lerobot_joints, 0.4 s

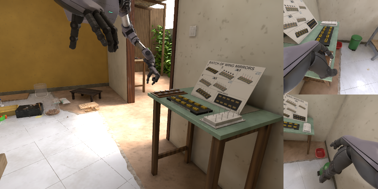R joints -24 95 92 -52 38 142, 454 -448 374, -7 17 -98, 93 37 -1, 96, tips 15 -12 123, 26 105 124, 5 106 125, -16 106 122, -40 102 103. L joints -47 51 110 86 -25 -14, 208 354 76, -14 -51 -85, -99 12 9, 22, tips 15 -21 125, 23 -72 126, 5 -44 75, -11 -40 66, -27 -37 60. Torso joints 630. Base. Camera 803 -777 384, -49 82 -30, 86 51 1
{"right_j1.pos": -24.0, "right_j2.pos": 95.5, "right_j3.pos": 91.9, "right_j4.pos": -52.0, "right_j5.pos": 37.8, "right_j6.pos": 142.2, "right_grip.pos": 100, "right_thumb_x.pos": 15.0, "right_thumb_y.pos": -12.1, "right_thumb_z.pos": 123.1, "right_index_x.pos": 25.9, "right_index_y.pos": 105.4, "right_index_z.pos": 124.4, "right_middle_x.pos": 5.0, "right_middle_y.pos": 106.3, "right_middle_z.pos": 125.3, "right_ring_x.pos": -16.1, "right_ring_y.pos": 106.2, "right_ring_z.pos": 121.7, "right_little_x.pos": -39.7, "right_little_y.pos": 102.0, "right_little_z.pos": 103.2, "left_j1.pos": -46.9, "left_j2.pos": 50.9, "left_j3.pos": 109.9, "left_j4.pos": 85.6, "left_j5.pos": -24.9, "left_j6.pos": -13.8, "left_grip.pos": 23, "left_thumb_x.pos": 14.8, "left_thumb_y.pos": -20.7, "left_thumb_z.pos": 124.5, "left_index_x.pos": 22.7, "left_index_y.pos": -72.2, "left_index_z.pos": 125.8, "left_middle_x.pos": 5.0, "left_middle_y.pos": -43.6, "left_middle_z.pos": 74.6, "left_ring_x.pos": -11.3, "left_ring_y.pos": -40.1, "left_ring_z.pos": 66.2, "left_little_x.pos": -27.0, "left_little_y.pos": -37.4, "left_little_z.pos": 59.8, "t1.pos": 630.3, "forward.pos": 0.0, "left.pos": 0.0, "turn_left.pos": 0.0}

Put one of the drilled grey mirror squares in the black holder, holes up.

{"right_j1.pos": -24.4, "right_j2.pos": 96.0, "right_j3.pos": 91.9, "right_j4.pos": -51.4, "right_j5.pos": 37.6, "right_j6.pos": 141.9, "right_grip.pos": 100, "right_thumb_x.pos": 15.0, "right_thumb_y.pos": -12.0, "right_thumb_z.pos": 123.1, "right_index_x.pos": 25.9, "right_index_y.pos": 105.4, "right_index_z.pos": 124.5, "right_middle_x.pos": 5.0, "right_middle_y.pos": 106.3, "right_middle_z.pos": 125.3, "right_ring_x.pos": -16.1, "right_ring_y.pos": 106.2, "right_ring_z.pos": 121.8, "right_little_x.pos": -39.7, "right_little_y.pos": 102.0, "right_little_z.pos": 103.2, "left_j1.pos": -46.8, "left_j2.pos": 50.8, "left_j3.pos": 110.0, "left_j4.pos": 85.4, "left_j5.pos": -24.9, "left_j6.pos": -13.7, "left_grip.pos": 23, "left_thumb_x.pos": 15.1, "left_thumb_y.pos": -21.5, "left_thumb_z.pos": 124.3, "left_index_x.pos": 22.1, "left_index_y.pos": -72.3, "left_index_z.pos": 126.0, "left_middle_x.pos": 5.0, "left_middle_y.pos": -43.0, "left_middle_z.pos": 74.2, "left_ring_x.pos": -11.3, "left_ring_y.pos": -40.1, "left_ring_z.pos": 65.5, "left_little_x.pos": -27.0, "left_little_y.pos": -37.3, "left_little_z.pos": 60.0, "t1.pos": 630.3, "forward.pos": 6.1, "left.pos": 50.3, "turn_left.pos": -10.6}
